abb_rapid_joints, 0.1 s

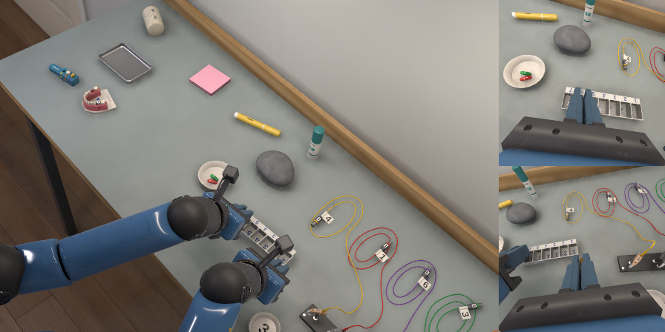R joints -25 -3 107 -15 -63 -159, 542 -61 67, 70 6 -71, 9 -100 0, 7. L joints -22 3 97 -22 -60 -149, 584 85 44, 70 6 -71, 9 -100 0, 7. Torso joints 701. Camera 100 -351 1053, 45 41 -79, 74 -67 8
T_ROB_R: MoveAbsJ [-24.7,-2.6,107.4,-15.4,-62.7,-158.7], vmax, fine, tool0;
T_ROB_R: g_MoveTo 7.4;
T_ROB_L: MoveAbsJ [-22.5,3.2,96.6,-21.8,-60.4,-148.6], vmax, fine, tool0;
T_ROB_L: g_MoveTo 7.4;
Set_torso [700.8];

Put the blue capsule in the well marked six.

T_ROB_R: g_MoveTo 4.9;
T_ROB_L: MoveAbsJ [-22.5,3.2,95.7,-22.0,-59.6,-148.1], vmax, fine, tool0;
T_ROB_L: g_MoveTo 5.1;
